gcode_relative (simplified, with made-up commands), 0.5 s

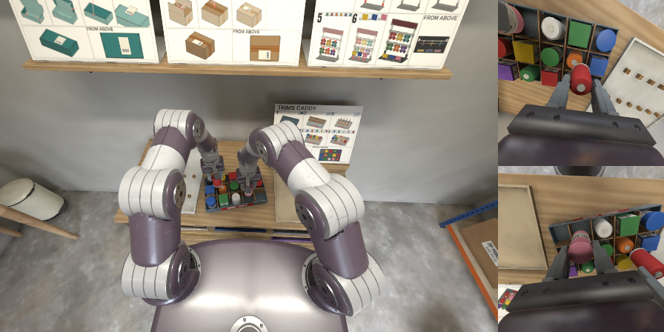R 439 24 977, 0 0 -100, -22 98 0, 43. L 483 178 978, -1 0 -100, -22 97 0, 41. Base. Camera 16 4 1757, 57 2 -82, 4 -100 0

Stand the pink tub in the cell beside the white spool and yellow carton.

T1 G91 G1 X-0.8 Y-0.1 Z-37.1 A0.7 B0.0 C0.0 S33.4
T2 G91 G1 X1.1 Y-2.4 Z0.8 A0.0 B-0.4 C-0.5 S30.1
